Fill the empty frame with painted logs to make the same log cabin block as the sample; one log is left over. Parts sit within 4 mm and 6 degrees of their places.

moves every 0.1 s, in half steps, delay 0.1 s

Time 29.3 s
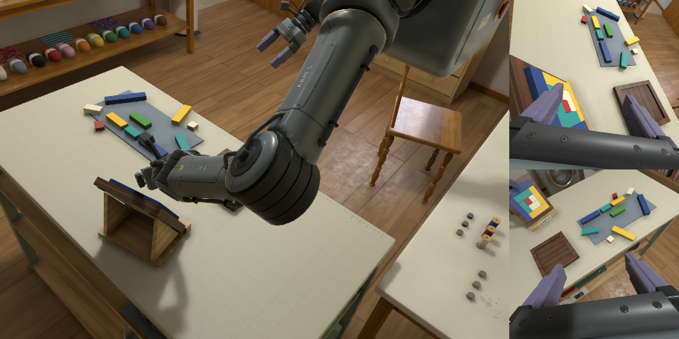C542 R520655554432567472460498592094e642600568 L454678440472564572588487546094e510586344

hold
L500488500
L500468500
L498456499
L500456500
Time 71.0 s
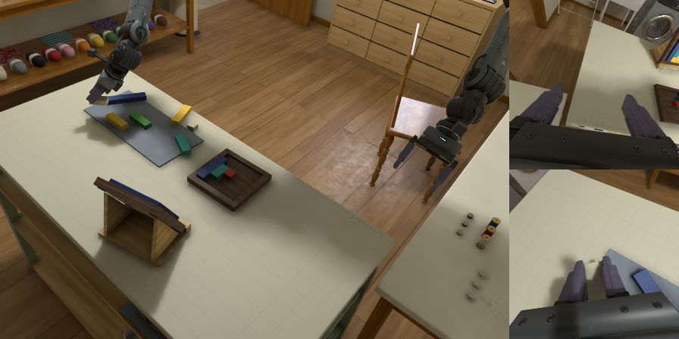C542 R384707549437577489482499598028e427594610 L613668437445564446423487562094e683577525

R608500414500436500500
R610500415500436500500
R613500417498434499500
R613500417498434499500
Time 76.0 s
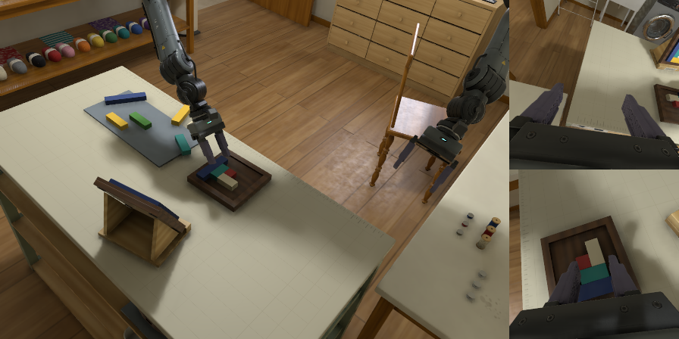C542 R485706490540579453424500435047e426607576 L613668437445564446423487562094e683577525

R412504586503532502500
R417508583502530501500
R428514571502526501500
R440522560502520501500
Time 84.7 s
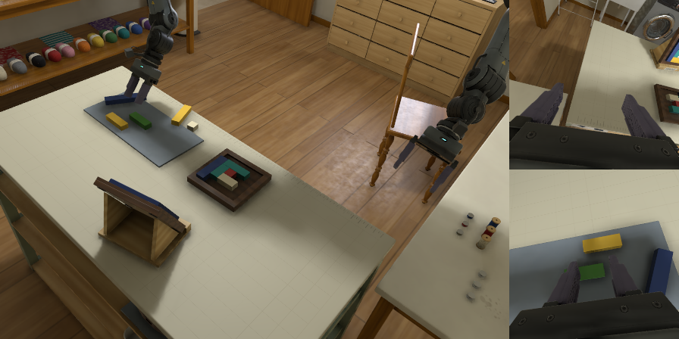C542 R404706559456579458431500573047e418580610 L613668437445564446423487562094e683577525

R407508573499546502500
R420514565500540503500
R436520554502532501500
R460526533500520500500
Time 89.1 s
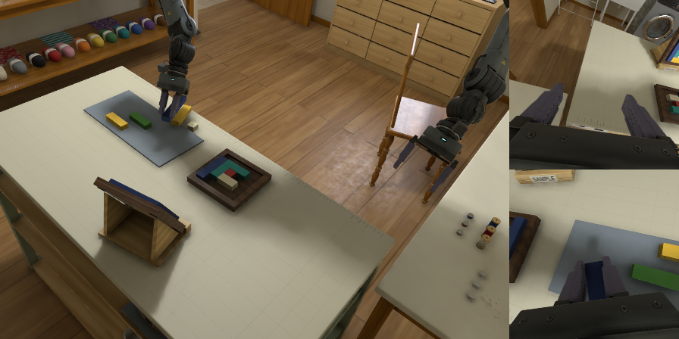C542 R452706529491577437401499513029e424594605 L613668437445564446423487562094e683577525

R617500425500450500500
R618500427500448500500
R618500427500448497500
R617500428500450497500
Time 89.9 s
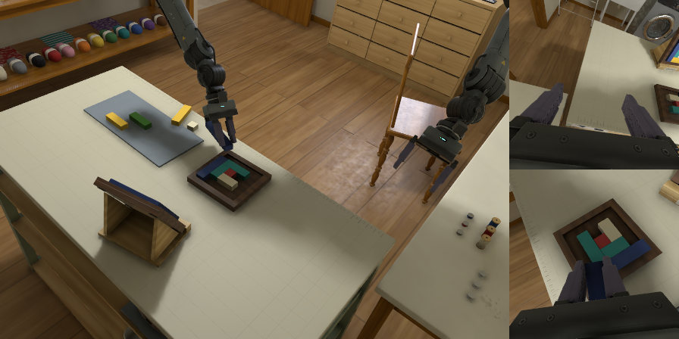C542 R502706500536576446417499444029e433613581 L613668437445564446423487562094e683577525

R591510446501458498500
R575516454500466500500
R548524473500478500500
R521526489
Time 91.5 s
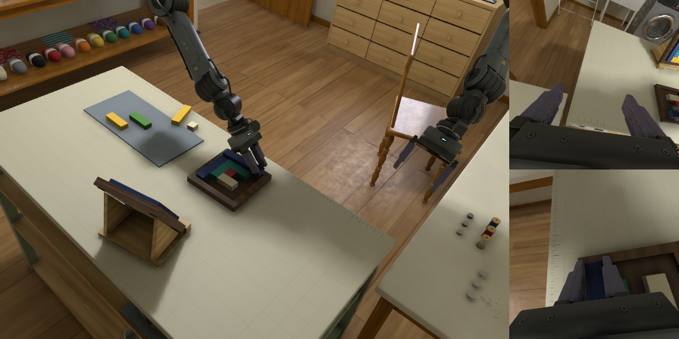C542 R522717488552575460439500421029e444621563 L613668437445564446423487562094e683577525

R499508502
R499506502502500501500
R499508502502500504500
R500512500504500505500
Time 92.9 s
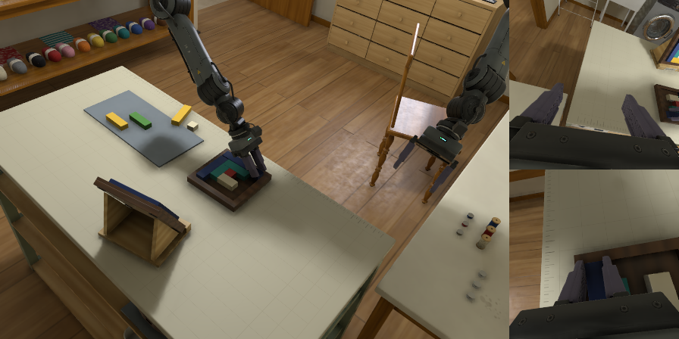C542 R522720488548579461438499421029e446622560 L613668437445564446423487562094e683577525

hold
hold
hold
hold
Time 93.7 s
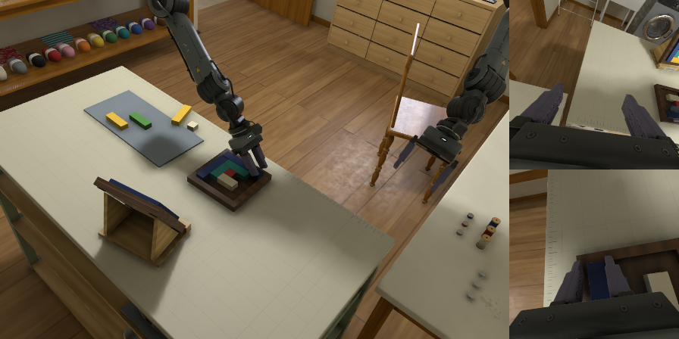C542 R521716488548579461437499422036e443620561 L613668437445564446423487562094e683577525

R457444537500520500511
R432462559498532499500
R416482577498540499500
R409494584497544500500
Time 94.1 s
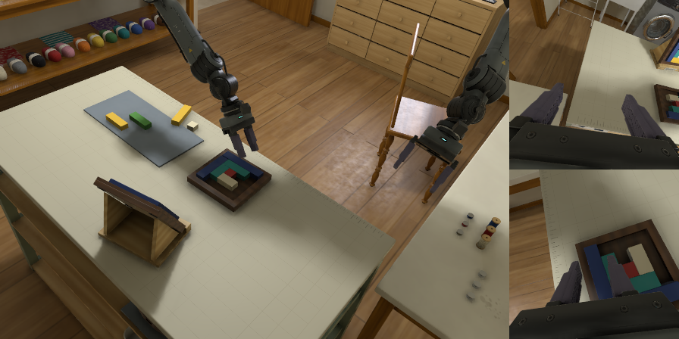C542 R507707500538579451422499438047e432612577 L613668437445564446423487562094e683577525

R404498583497546500500
R405500586497546500500
R402502586497546500500
R402502589497546500500
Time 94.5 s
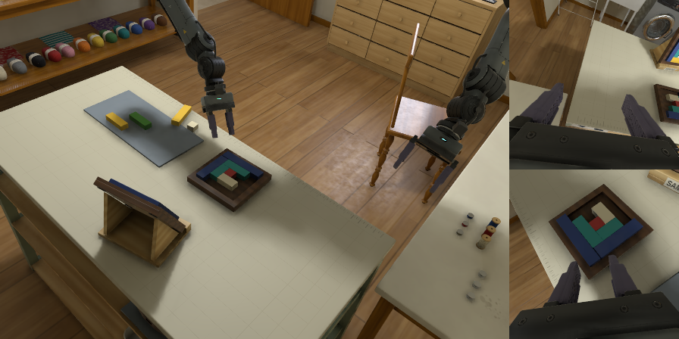C542 R483706520517578439404499472047e426603594 L613668437445564446423487562094e683577525

R402500589496546502500
R402500589496546502500
R405504586499546502500
R411506581499542502500
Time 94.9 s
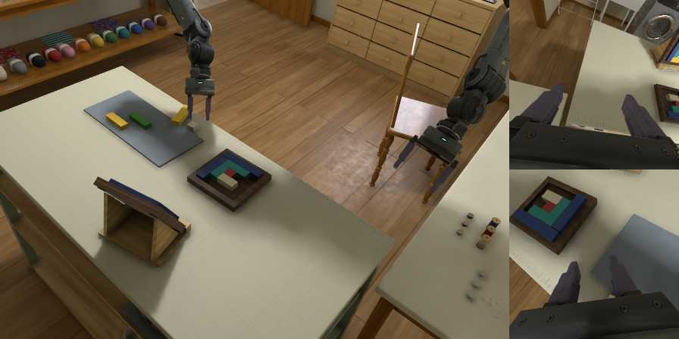C542 R462706539495577436400498506047e424595605 L613668437445564446423487562094e683577525

R419512574498538503500
R429520567498534503500
R450524550499526502500
R473526525500514500500
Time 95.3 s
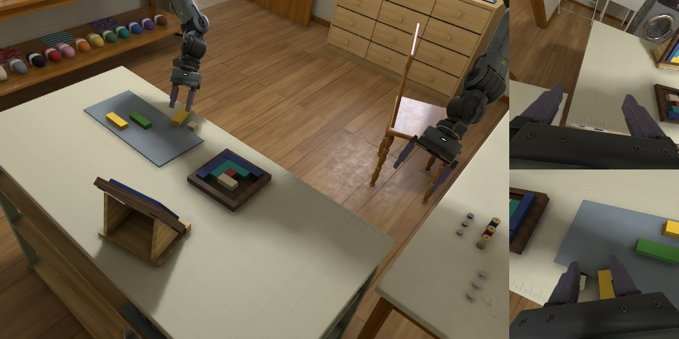C542 R449710551481576438403497526047e427593610 L613668437445564446423487562094e683577525

R490522507
hold
hold
hold
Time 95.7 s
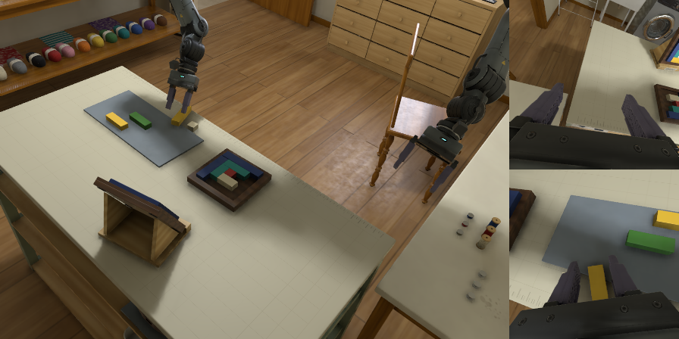C542 R448713552480576438404497528047e428595610 L613668437445564446423487562094e683577525

R500510500
R500520500
R501532498
R501540498
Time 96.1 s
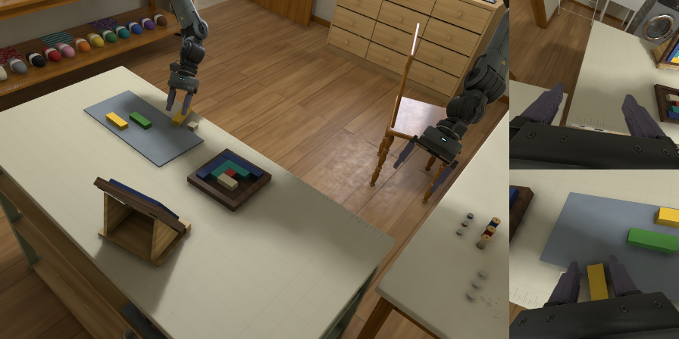C542 R448717551480576438404497528047e430598610 L613668437445564446423487562094e683577525

R501534498
R500522500
R497510500
R500504500
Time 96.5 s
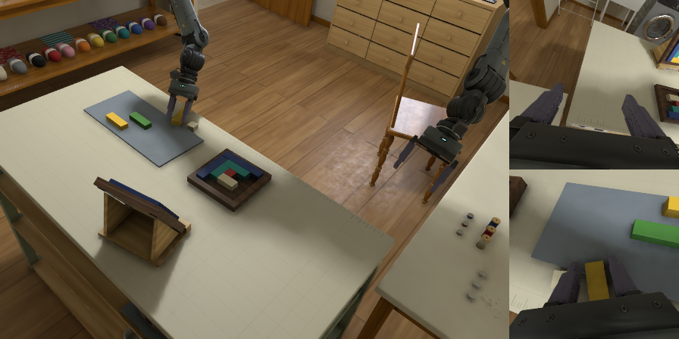C542 R448722551480576438404497528047e433602609 L613668437445564446423487562094e683577525

hold
R500500500500500500460
R500500500500500500460
R500500500500500500460
hold
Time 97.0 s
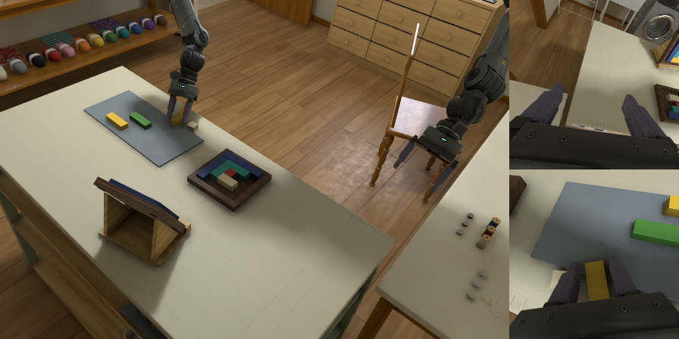C542 R448722551480576438404497528033e433602609 L613668437445564446423487562094e683577525

R500500500500500500467
hold
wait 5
R500486500
R501470498
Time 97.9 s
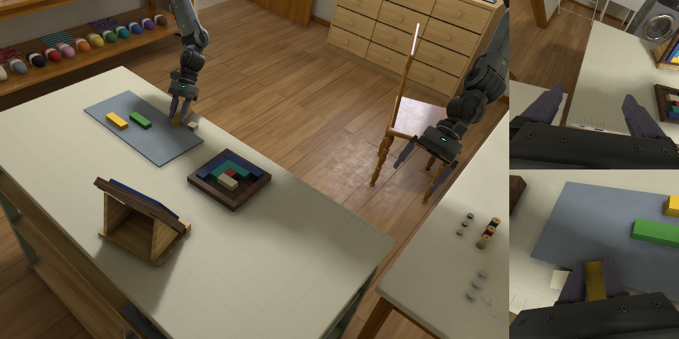C542 R448721551480576438404497528028e433601609 L613668437445564446423487562094e683577525

R503446492500498500500
R511428478500492500500
R527434451501482498500
R546454419501470498500
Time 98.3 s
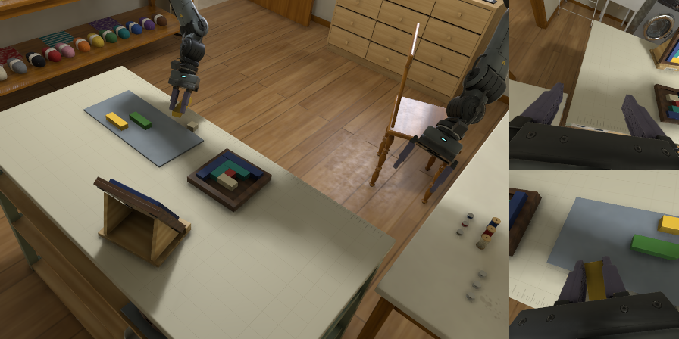C542 R451708546484577438402497521028e425593608 L613668437445564446423487562094e683577525

R560476398501462498500
R565490391501460498500
R568496391504458498500
R568498391504458498500
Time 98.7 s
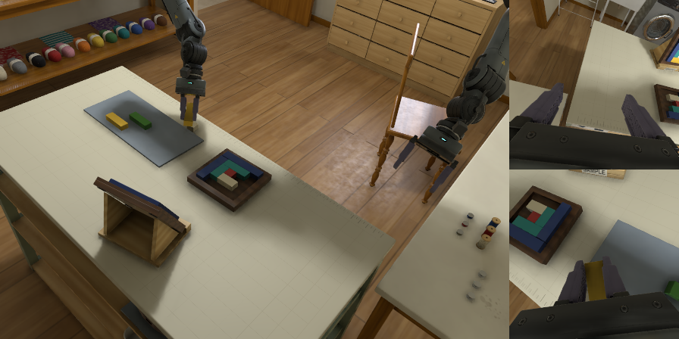C542 R467705520506578438401498487028e422595599 L613668437445564446423487562094e683577525

R565500391503458500500
R565502391503458500500
R566500390504458498500
R565500391506458499500
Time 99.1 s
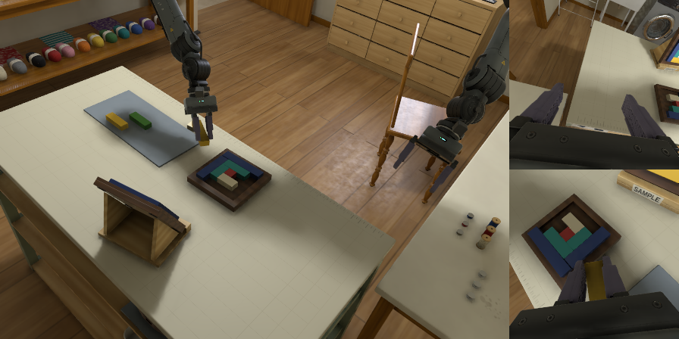C542 R483705496525579444410498457028e424604585 L613668437445564446423487562094e683577525

R565500394504458501500
R563500397503458500500
R559506402503460500500
R553512410504464501500
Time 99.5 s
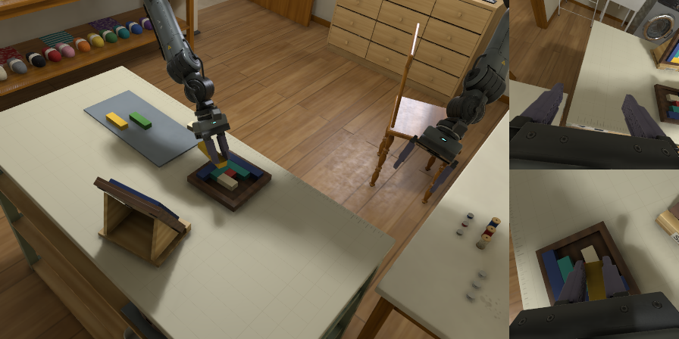C542 R495706476539580454425499434028e431612563 L613668437445564446423487562094e683577525

R545522424504470501500
R536532439502476501500
R521534466502486501500
R508530489
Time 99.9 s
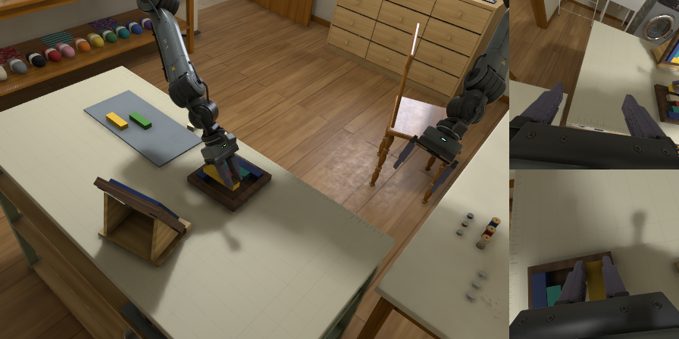C542 R504713463546581464438500421028e441615545 L613668437445564446423487562094e683577525

R499518502
hold
hold
hold
R500508500
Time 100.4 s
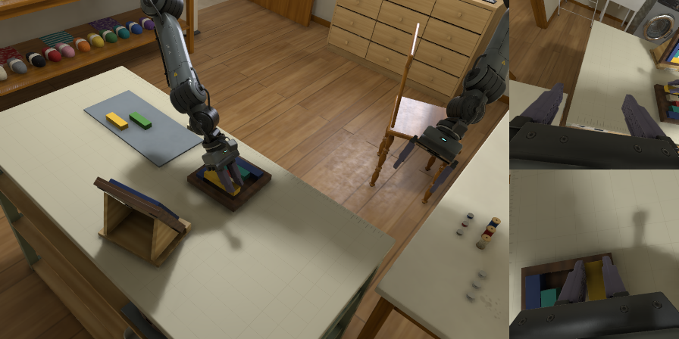C542 R503714463546581464438500421028e442615544 L613668437445564446423487562094e683577525

R498514499497500500500
R500514500
R499514502
R501510506
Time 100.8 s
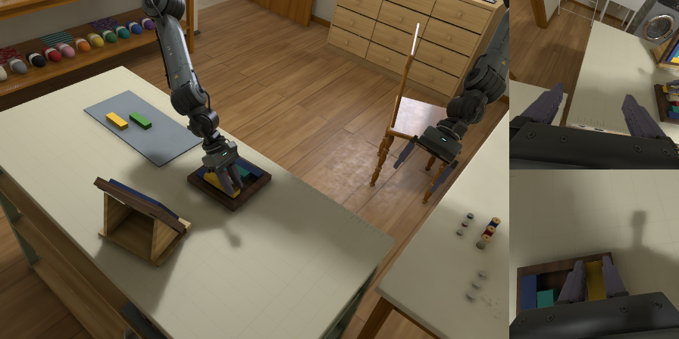C542 R503717463546581463438499421028e444616544 L613668437445564446423487562094e683577525

R501506508
R500508507
R499510502
R500510500
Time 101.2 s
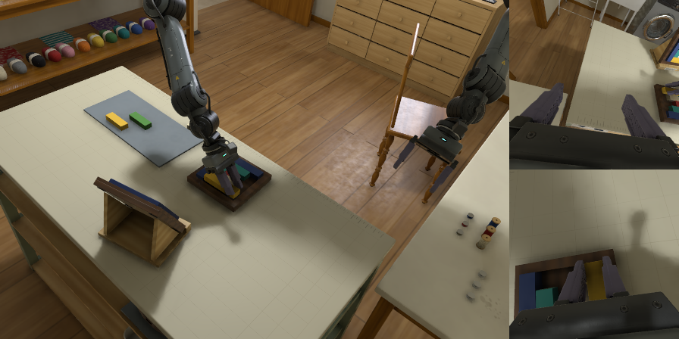C542 R503719464546581463438499421028e445617544 L613668437445564446423487562094e683577525

R500508500
R498506499
hold
R497502498
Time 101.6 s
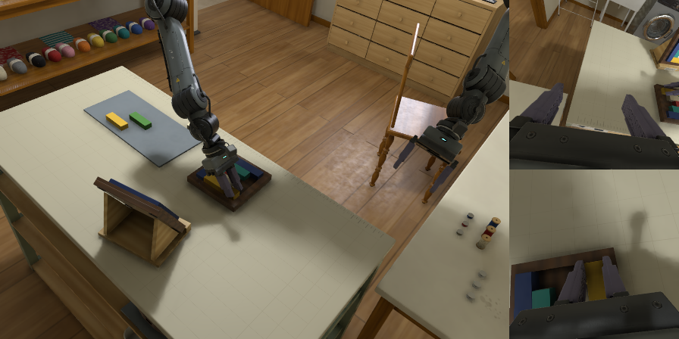C542 R503720464546581463438499421028e445617543 L613668437445564446423487562094e683577525

hold
hold
R500500500
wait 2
R500500500500500500510
R500500500500500500508
hold
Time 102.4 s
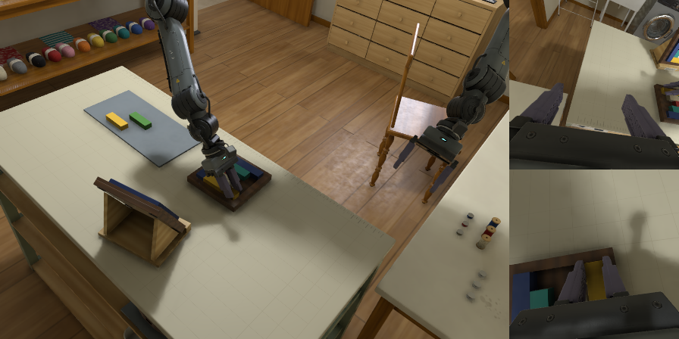C542 R503721464546581463438499421028e446617543 L613668437445564446423487562094e683577525

hold
hold
hold
R500492500
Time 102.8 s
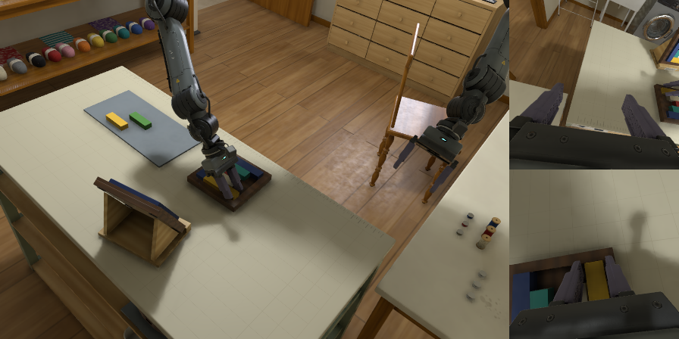C542 R503721464546581463438499421036e446617543 L613668437445564446423487562094e683577525

R500480500
R491462506500508500500
R476442515500520500500
R455444529500536500511
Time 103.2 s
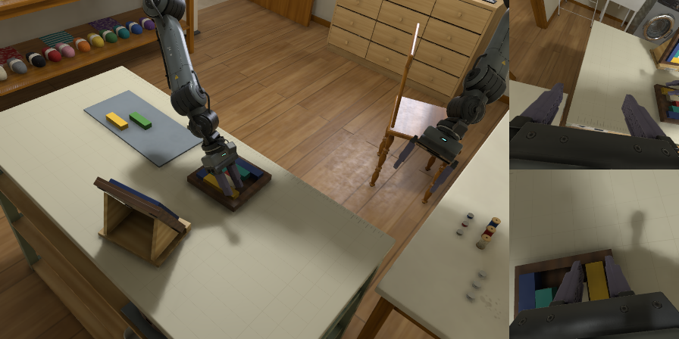C542 R501714465544581461435499424036e439615549 L613668437445564446423487562094e683577525

R437464540498554499500
R426482552498564499500
R420492555498568499500e486496598
R420498552498568499500e498498586
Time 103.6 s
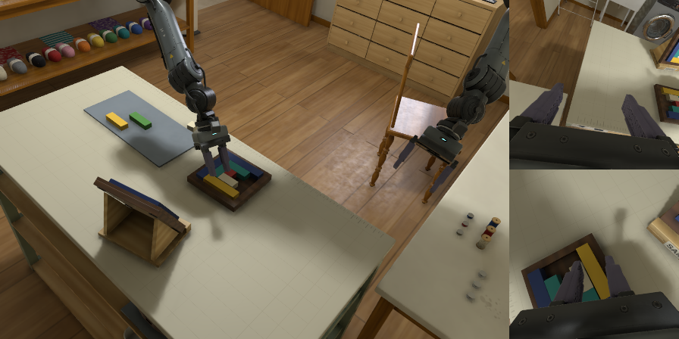C542 R485706475521581445407499463047e432613569 L613668437445564446423487562094e683577525

R420502555498568499500
R418500556499568502500
R416500557499568502500
R420502560499568502500
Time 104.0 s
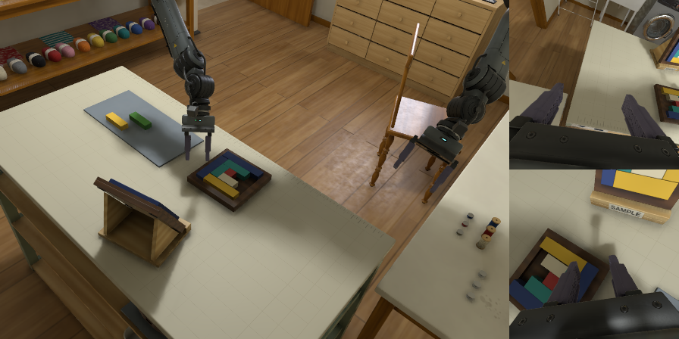C542 R467706487492580441401499513047e432612583 L613668437445564446423487562094e683577525

R418502561499568502500
R420504562499570502500
R420502562499570502500
R422502564499568502500
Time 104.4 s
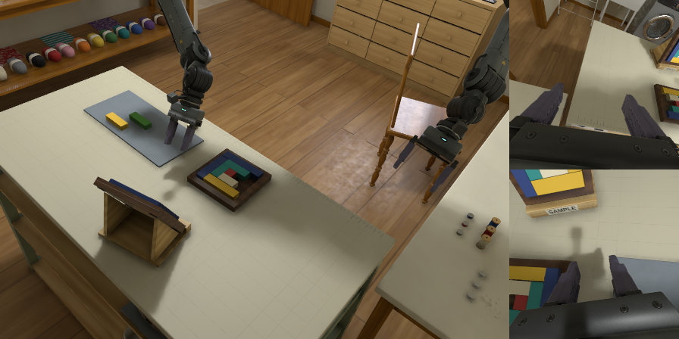C542 R451706498466580450417500555047e435613591 L613668437445564446423487562094e683577525

R420502565499568502500
R421502568499568502500
R424502568502568501500e526512515
R426502567502568501500e529514512
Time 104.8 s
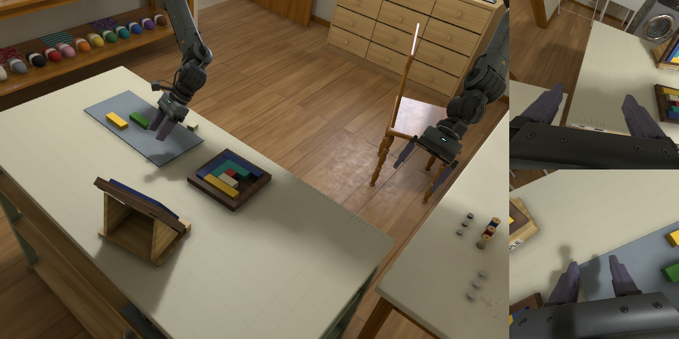C542 R433706512446579472454500589047e440614595 L613668437445564446423487562094e683577525

R428502568500568503500e527514508
R427502570500568503500
R428504568502568501500
R429504567502568501500
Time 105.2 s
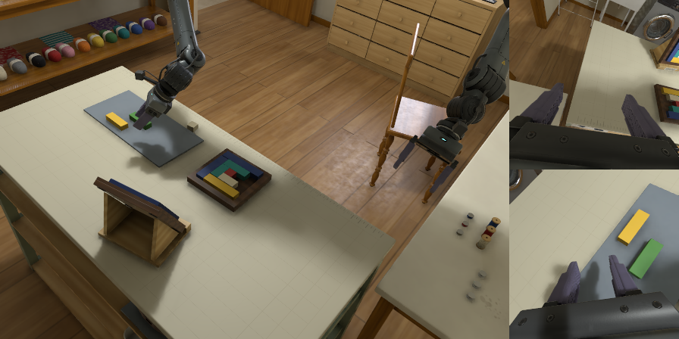C542 R417706527439579502504500600047e445617598 L613668437445564446423487562094e683577525

R432506566502568501500
R436512564502566501500
R442518559502560501500
R458524546500546500500
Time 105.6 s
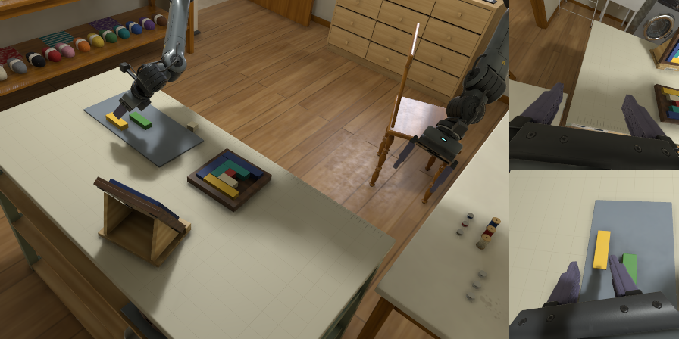C542 R401709542449579535556500583047e453622594 L613668437445564446423487562094e683577525

R479526524500524500500
R496522509502508501500
R499510502
hold
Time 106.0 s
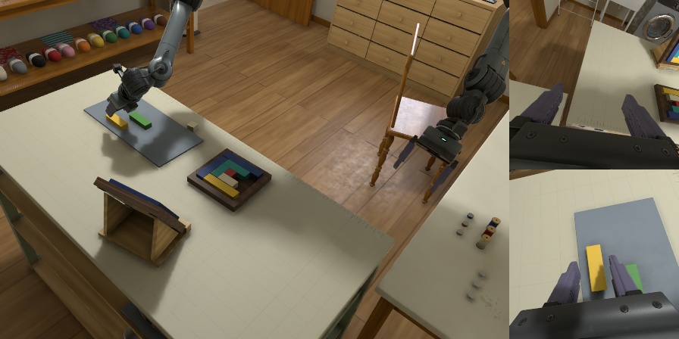C542 R398713546453578541565500576047e455624589 L613668437445564446423487562094e683577525

R500500500
hold
R499506502
R496512502
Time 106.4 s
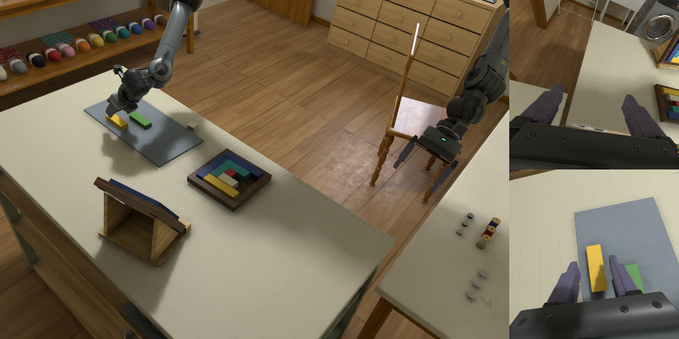C542 R397714546453578541565500576047e456624589 L613668437445564446423487562094e683577525

R494524505
R491538508
R491538508
R495528504498500499500
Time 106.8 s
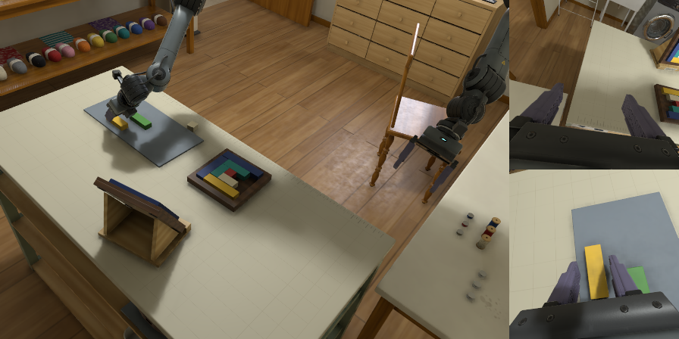C542 R396721547453578541565499576047e458626585 L613668437445564446423487562094e683577525

R498516503
R499506502
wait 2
R500500500500500500460
R500500500500500500460
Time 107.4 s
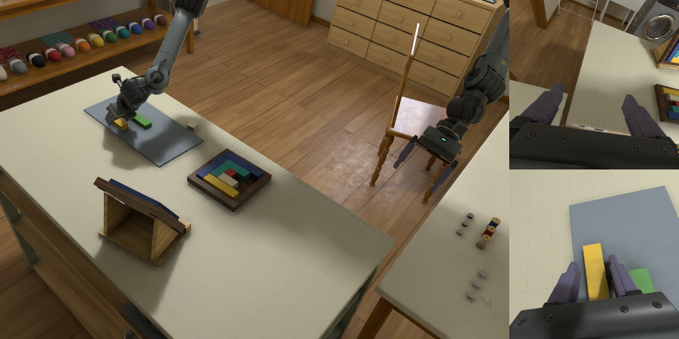C542 R395723548453579541565500576047e459627584 L613668437445564446423487562094e683577525

R500500500500500500460
hold
R500500500500500500460
R500500500500500500471
hold
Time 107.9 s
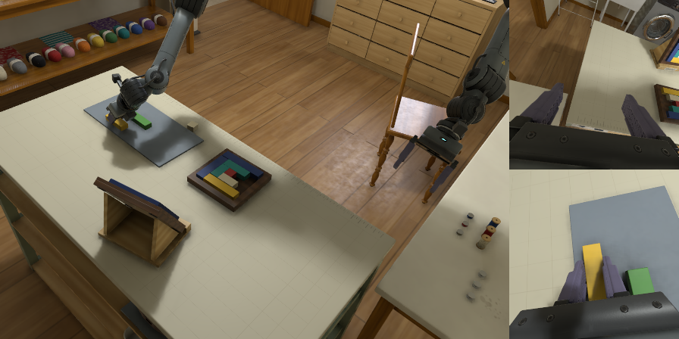C542 R395723548453579541565500576028e459627584 L613668437445564446423487562094e683577525

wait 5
R500488500e504500505
R501472498
R508448493500496500500
R518432486500490500500
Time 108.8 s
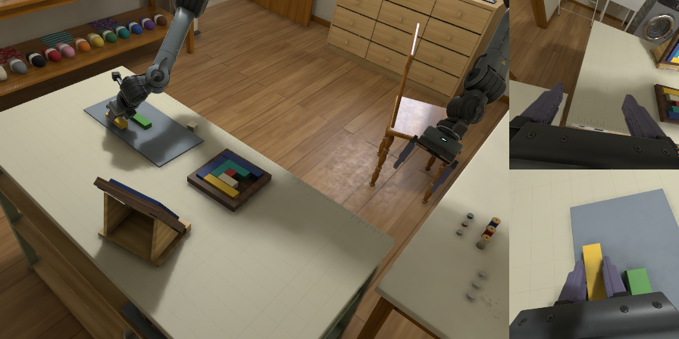C542 R396716547453579540564500577028e458625589 L613668437445564446423487562094e683577525

R545442467500480500500
R576462447500468500500
R595482434500460497500
R599494432500458497500
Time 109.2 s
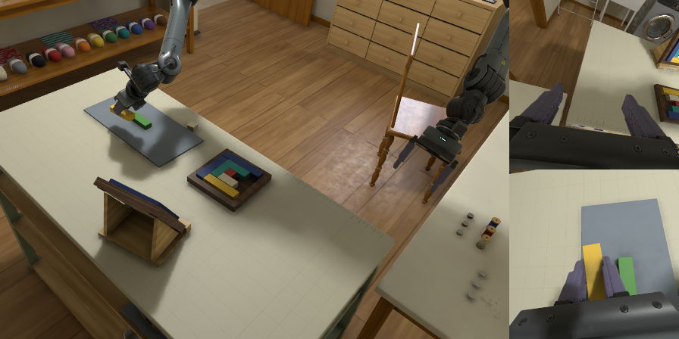C542 R411707537446579528546500589028e449620595 L613668437445564446423487562094e683577525

R603498427500458497500e463492462
R606500427500456497500e468498446
R606502430500456497500
R603500430500456497500
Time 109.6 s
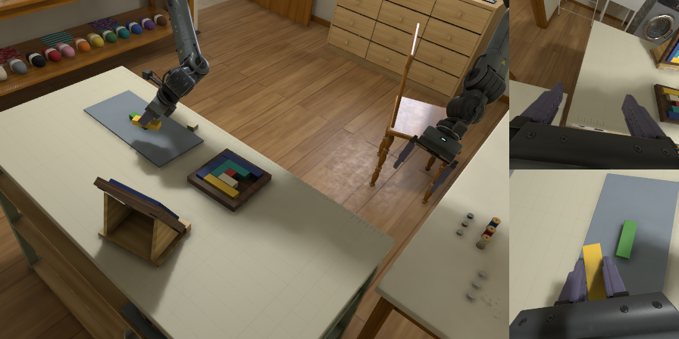C542 R435707522441580509514500599028e441619583 L613668437445564446423487562094e683577525

R604500429500456497500
R607500428500456497500
R607500428500456497500
R607500428500456497500e531514433
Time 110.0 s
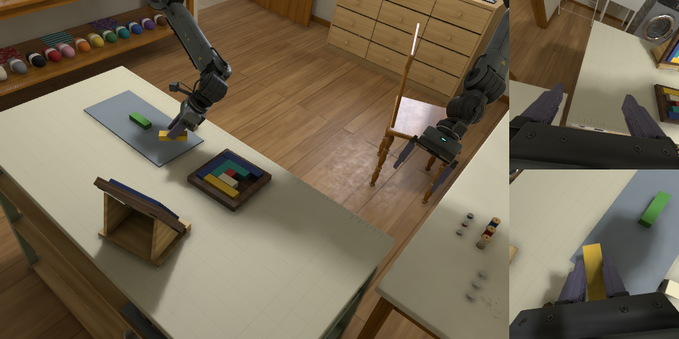C542 R455707508442581491485500599028e441619565 L613668437445564446423487562094e683577525

R609502429501456496500
R610502431502458497500
R606500430501456498500
R606498430500456497500
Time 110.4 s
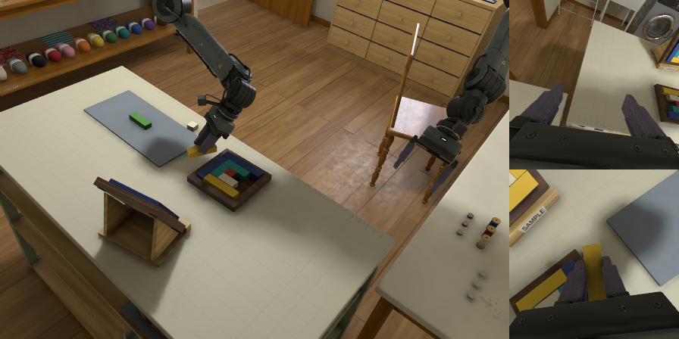C542 R479707493449582474453499588028e451623553 L613668437445564446423487562094e683577525

R603502437500460497500
R598506441501462498500
R586512447502466497500e551516489
R568518456501472496500e548514496
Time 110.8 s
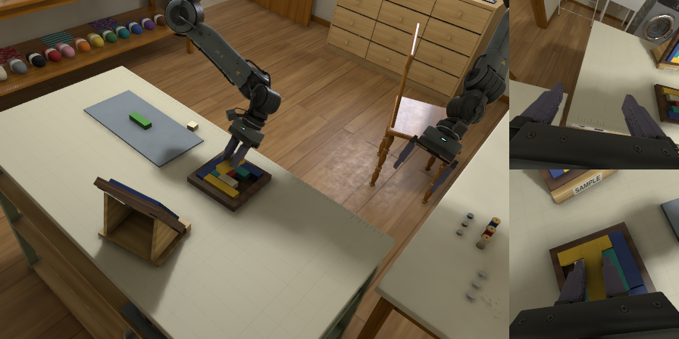C542 R504709478462583460427499568028e462625547 L613668437445564446423487562094e683577525

R544524475500482497500e534510498
R518524489500492500500e522506501
hold
R500504500
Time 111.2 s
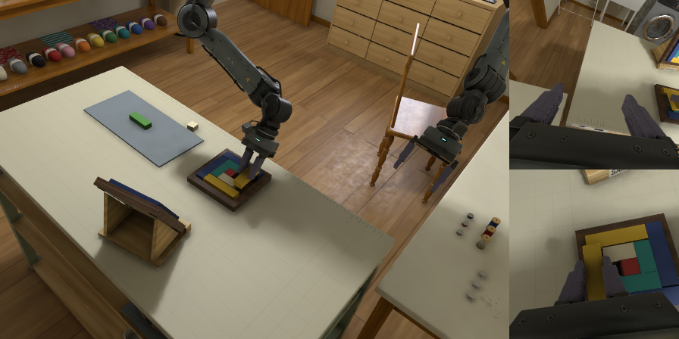C542 R510713475466583457421500562028e468627547 L613668437445564446423487562094e683577525

hold
hold
R500506500498500499500
R500512497
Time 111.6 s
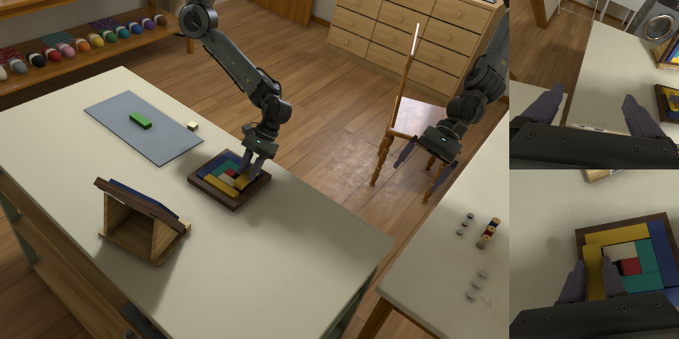C542 R510713475466583456421500562028e468627547 L613668437445564446423487562094e683577525

R500514497
R500510497
R498508499
R498506499
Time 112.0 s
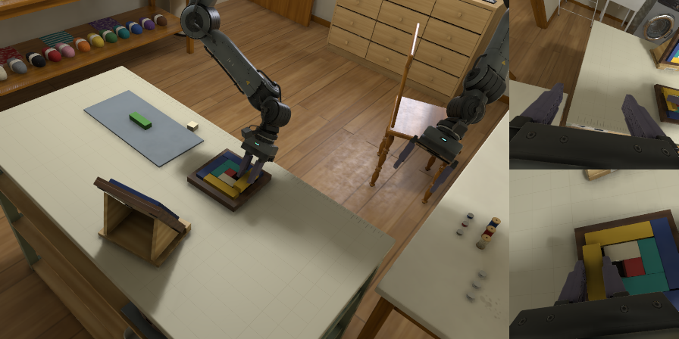C542 R510716474466583456421501562028e469628547 L613668437445564446423487562094e683577525

R500506500496500502500
R499508502492500507500
R499506502492500507500
R498506503494500505500
